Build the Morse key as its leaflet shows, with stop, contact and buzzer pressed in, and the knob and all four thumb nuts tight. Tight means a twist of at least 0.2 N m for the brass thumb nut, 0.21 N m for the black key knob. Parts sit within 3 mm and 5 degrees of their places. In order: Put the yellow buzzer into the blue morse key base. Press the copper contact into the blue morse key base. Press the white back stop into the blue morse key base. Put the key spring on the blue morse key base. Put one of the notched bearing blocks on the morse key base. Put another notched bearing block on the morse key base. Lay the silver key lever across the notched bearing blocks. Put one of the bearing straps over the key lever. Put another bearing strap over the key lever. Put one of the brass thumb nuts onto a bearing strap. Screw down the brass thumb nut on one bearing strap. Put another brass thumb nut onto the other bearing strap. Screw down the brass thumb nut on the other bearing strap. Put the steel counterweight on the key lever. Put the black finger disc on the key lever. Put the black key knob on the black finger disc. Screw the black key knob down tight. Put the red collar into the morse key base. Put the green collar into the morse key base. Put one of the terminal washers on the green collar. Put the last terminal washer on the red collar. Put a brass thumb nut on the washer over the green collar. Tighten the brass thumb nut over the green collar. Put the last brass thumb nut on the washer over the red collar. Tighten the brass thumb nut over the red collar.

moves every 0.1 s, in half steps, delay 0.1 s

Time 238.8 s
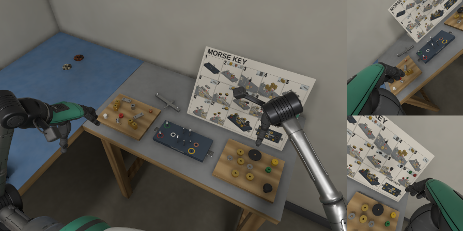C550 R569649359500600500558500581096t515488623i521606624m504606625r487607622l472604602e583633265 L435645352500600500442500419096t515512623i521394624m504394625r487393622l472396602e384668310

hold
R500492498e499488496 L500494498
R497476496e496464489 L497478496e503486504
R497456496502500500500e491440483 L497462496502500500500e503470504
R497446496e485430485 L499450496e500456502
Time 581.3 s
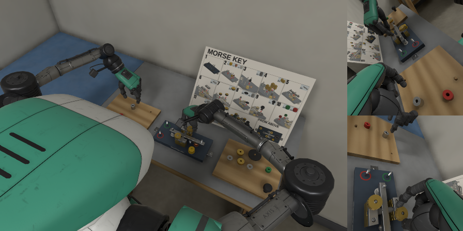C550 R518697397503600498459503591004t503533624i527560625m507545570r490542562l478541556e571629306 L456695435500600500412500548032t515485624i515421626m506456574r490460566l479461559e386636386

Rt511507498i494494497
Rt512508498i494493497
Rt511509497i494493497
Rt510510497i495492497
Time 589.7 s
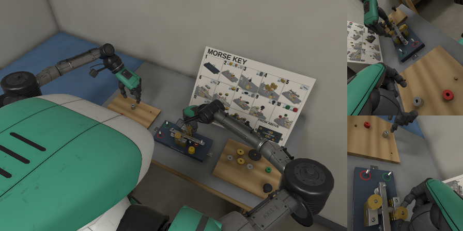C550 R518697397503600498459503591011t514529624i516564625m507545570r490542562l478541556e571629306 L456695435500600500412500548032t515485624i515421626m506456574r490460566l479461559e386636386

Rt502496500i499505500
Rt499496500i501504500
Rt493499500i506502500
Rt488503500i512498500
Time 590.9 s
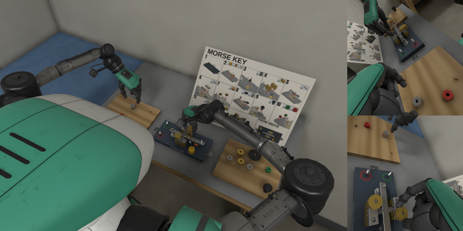C550 R518697396503600498459503591003t503534624i527559625m507545570r490542562l478541556e571629306 L456695435500600500412500548032t515485624i515421626m506456574r490460566l479461559e386636386

Rt510506498i495494497
Rt511507498i494494497
Rt511507497i493494497
Rt511509497i494493497
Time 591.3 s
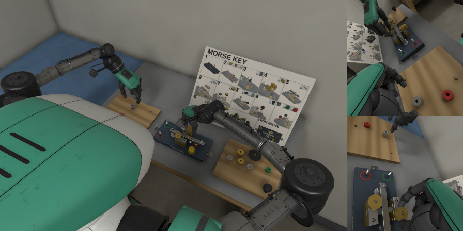C550 R518697397503600498459503591008t509530624i522563625m507545570r490542562l478541556e571629306 L456695435500600500412500548032t515485624i515421626m506456574r490460566l479461559e386636386

Ri495492497
Rt508510497
Rt503500500i497501500
Rt502497500i499504500
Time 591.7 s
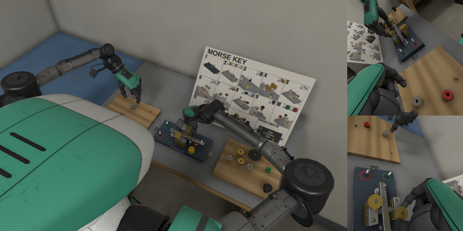C550 R518697397503600498459503591011t515529624i515565625m507545570r490542562l478541556e571629306 L456695435500600500412500548032t515485624i515421626m506456574r490460566l479461559e386636386

Rt501496500i500505500
Rt496498500i504503500
Rt490501500i510500500
Rt486505500i514495500
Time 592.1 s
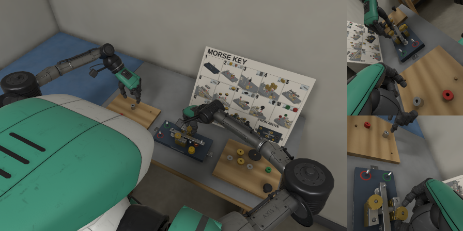C550 R518697396503600498459503591016t511526624i520569625m507545570r490542562l478541556e571629306 L456695435500600500412500548032t515485624i515421626m506456574r490460566l479461559e386636386

Rt487507500i512493500
Rt495508499i505492499
Rt503509499i498491499
Rt507510499i494490498
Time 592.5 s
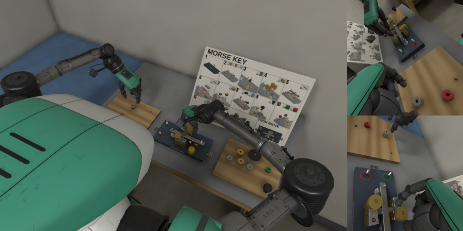C550 R518697396503600498459503591003t501534624i530559624m507545570r490542562l478541556e571629306 L456695435500600500412500548032t515485624i515421626m506456574r490460566l479461559e386636386

Rt509507499
Ri496494498
Rt509506499i495494498
Rt510506498i495494497
